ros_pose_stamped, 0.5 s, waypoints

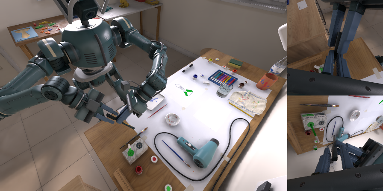R 509 -174 243, 53 49 -69, -40 86 31, 23. L 524 -155 228, -17 -74 -65, -84 46 -31, 9. Base. Camera 788 -262 674, -50 44 -75, 66 75 0
right_pose: {position: {x: 0.5087, y: -0.1742, z: 0.2430}, orientation: {x: -0.138, y: 0.908, z: 0.222, w: 0.326}}
right_gripper: {position: 0.0235}
left_pose: {position: {x: 0.5237, y: -0.1548, z: 0.2276}, orientation: {x: 0.409, y: -0.810, z: 0.324, w: 0.269}}
left_gripper: {position: 0.0085}
base: {forward: 0.0000, left: 0.0000, turn_left: 0.000}

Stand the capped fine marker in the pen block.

right_pose: {position: {x: 0.5088, y: -0.1740, z: 0.2428}, orientation: {x: -0.137, y: 0.908, z: 0.222, w: 0.327}}
right_gripper: {position: 0.0005}
left_pose: {position: {x: 0.5238, y: -0.1546, z: 0.2276}, orientation: {x: 0.409, y: -0.809, z: 0.324, w: 0.270}}
left_gripper: {position: 0.0000}
base: {forward: 0.0001, left: 0.0000, turn_left: 0.000}
